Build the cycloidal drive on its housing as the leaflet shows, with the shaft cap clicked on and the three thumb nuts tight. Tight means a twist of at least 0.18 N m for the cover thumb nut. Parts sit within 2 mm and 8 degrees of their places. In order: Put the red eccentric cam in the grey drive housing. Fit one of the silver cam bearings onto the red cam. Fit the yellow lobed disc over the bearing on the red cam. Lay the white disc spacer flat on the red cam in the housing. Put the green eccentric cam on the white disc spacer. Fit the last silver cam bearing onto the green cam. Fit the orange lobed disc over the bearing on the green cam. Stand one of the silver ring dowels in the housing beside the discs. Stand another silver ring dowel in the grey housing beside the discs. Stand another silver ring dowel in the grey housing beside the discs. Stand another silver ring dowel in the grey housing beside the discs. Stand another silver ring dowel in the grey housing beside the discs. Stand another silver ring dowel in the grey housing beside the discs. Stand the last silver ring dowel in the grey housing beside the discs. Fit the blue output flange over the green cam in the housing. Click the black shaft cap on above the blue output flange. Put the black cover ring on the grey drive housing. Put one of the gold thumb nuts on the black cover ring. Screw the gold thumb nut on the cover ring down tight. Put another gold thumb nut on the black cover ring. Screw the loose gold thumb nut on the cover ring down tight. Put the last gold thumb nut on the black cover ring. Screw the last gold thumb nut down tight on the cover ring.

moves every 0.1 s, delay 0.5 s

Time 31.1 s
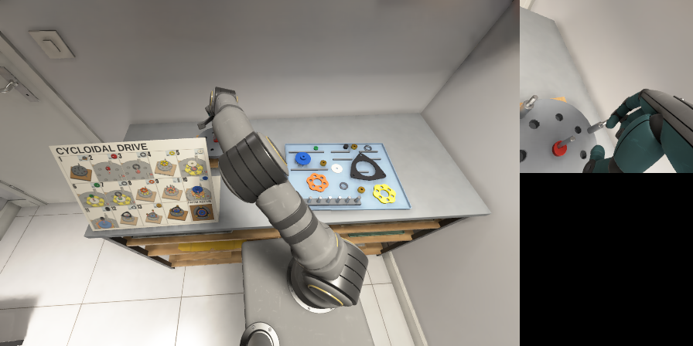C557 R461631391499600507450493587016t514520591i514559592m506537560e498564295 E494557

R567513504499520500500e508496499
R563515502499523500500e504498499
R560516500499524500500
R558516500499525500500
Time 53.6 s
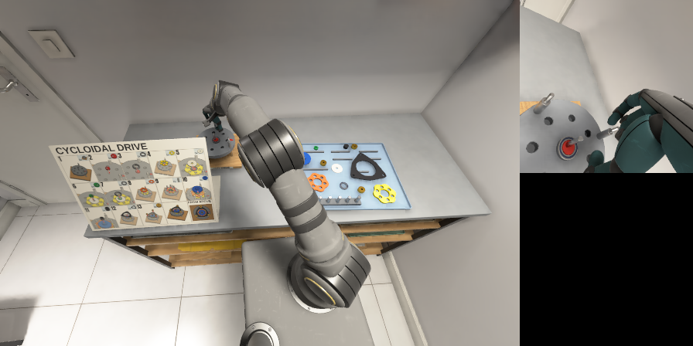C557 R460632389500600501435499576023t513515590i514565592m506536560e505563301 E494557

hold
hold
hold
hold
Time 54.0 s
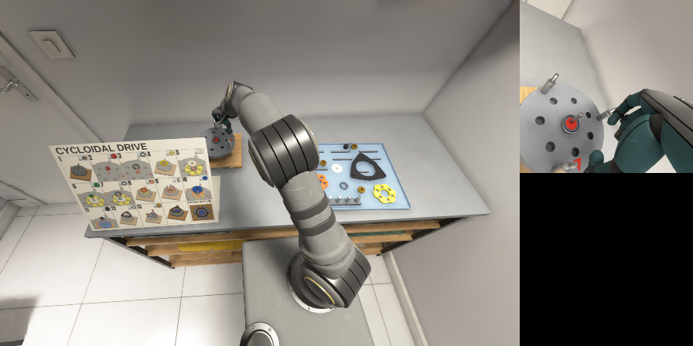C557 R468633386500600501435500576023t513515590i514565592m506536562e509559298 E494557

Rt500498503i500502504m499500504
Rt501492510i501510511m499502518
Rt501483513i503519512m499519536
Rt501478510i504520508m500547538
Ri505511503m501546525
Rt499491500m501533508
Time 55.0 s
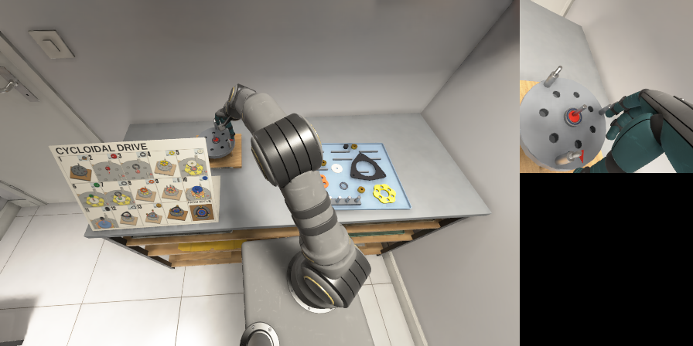C557 R470635386500600500435500576067t514496604i517586605m504564603e510558298 E494557

hold
hold
hold
hold
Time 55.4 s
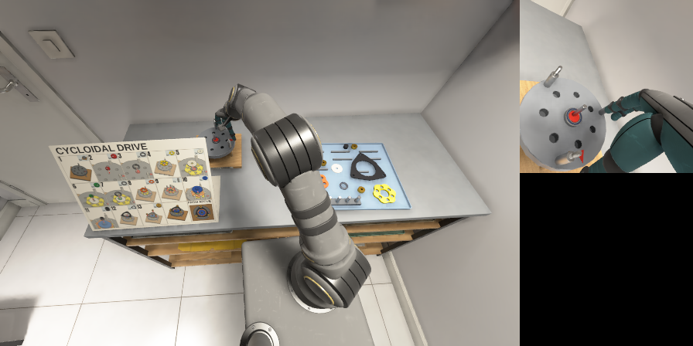C557 R470635386500600500435500576081t513490603i520589604m505589605e510558298 E494557

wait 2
R507498501
R514496502
R529495504
R543497505
R557501502499504501500
R565505497499508501500
R569508490499514500500
R570510484500518500500
R569512479500521500500
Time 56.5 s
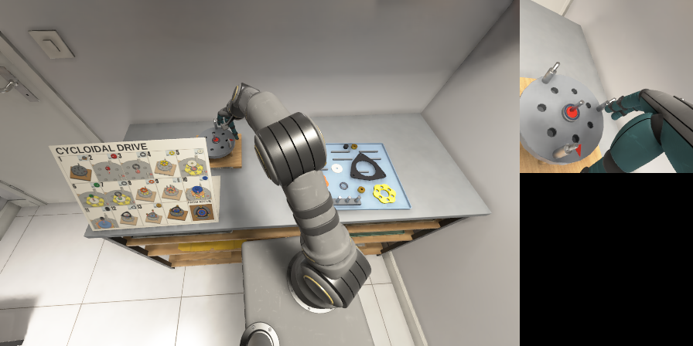C557 R473634386500600500435500576081t513489603i520589604m505589605e512557298 E494557

R568513477500523500500
R567514475499524500500
R566514475499524499500
R566514475499525500500
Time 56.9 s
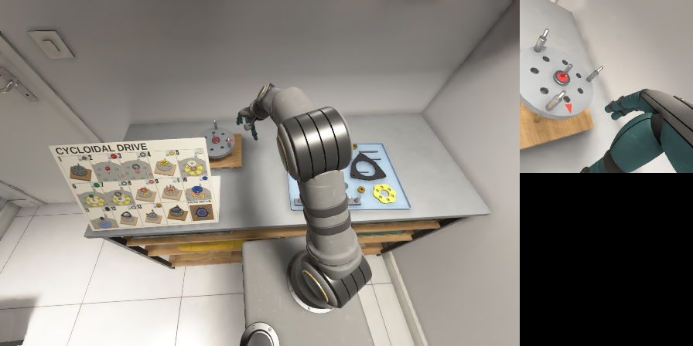C557 R492635386499600500441500580081t513489603i520589604m505589605e520553297 E494557

R567514475499525499500
R567515475499525500500
R567515475499525499500
R567515475499525500500
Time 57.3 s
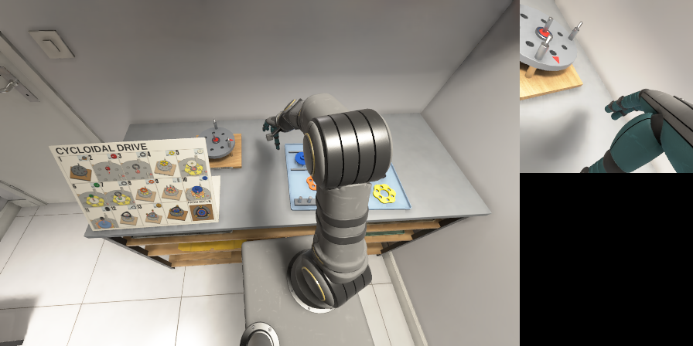C557 R514642378499600500462499593081t513489603i520589604m505589605e527552289 E494557

R567515474499525499500e510499498
R567515474500525500500e510500501
R566515474500524499500
R566515475500525499500
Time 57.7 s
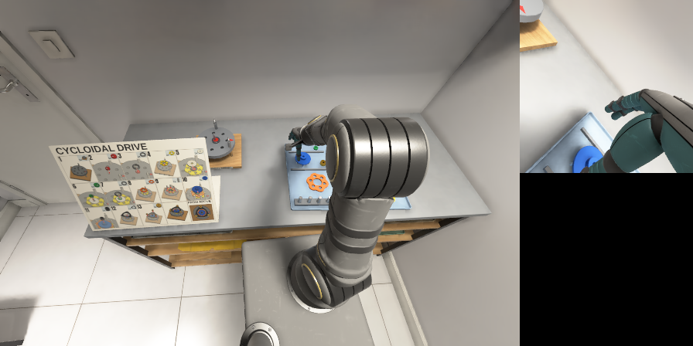C557 R535646369499600500489500599081t513489603i520589604m505589605e532549284 E494557

R566515475499525499500
R566514475499525500500
R567514475500525500500
R567513476500525499500
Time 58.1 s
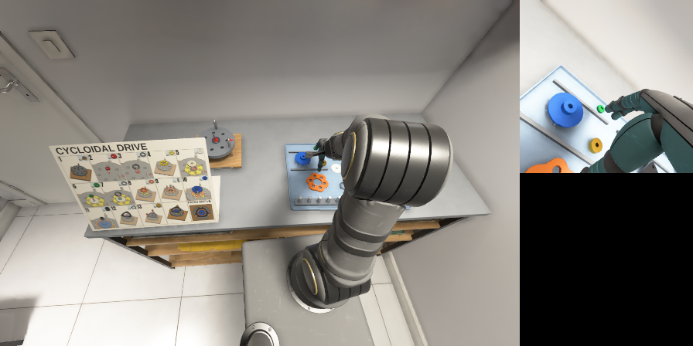C557 R556651361499600500517500599081t513489603i520589604m505589605e536549283 E494557

R566513476500524499500
R563512477500523499500
R558511478500521499500e518514521
R549510482500519499500e518513517
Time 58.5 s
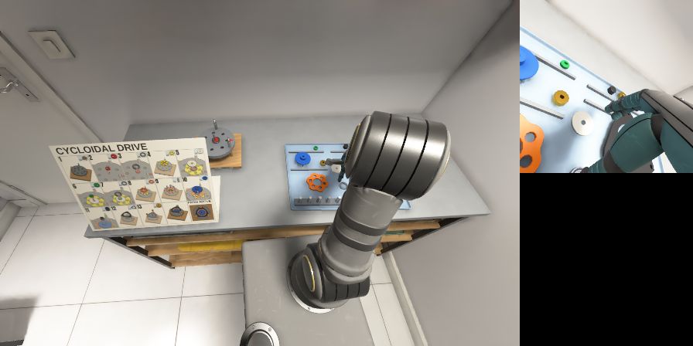C557 R577656353499600499543501590081t513489603i520589604m505589605e538550287 E494557

R541508485500516500500e517511513
R530505489500512500500e512509510
R521503493500508500500e508506507
R512502496e505504504
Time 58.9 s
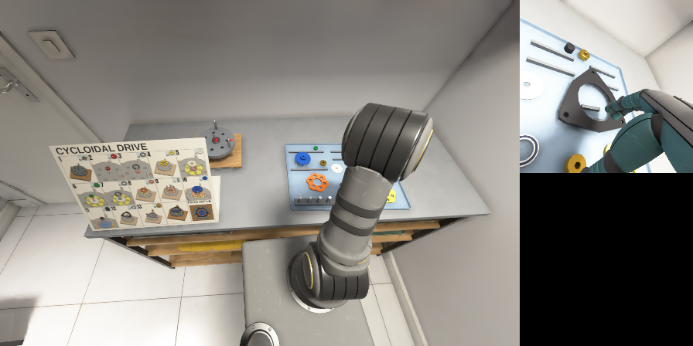C557 R599660345499600500566501575081t513489603i520589604m505589605e541554295 E494557

hold
hold
hold
hold
